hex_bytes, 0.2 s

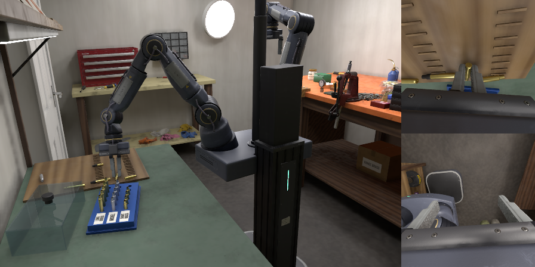R 378 139 1770, 0 100 0, 88 0 48, 110. L -345 522 1117, 6 94 -34, 99 0 16, 10. Base. Camera 547, -1 31 95, 100 4 0

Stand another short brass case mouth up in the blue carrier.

8008008008008008000007EA7F17B98097FD818FFF800800800
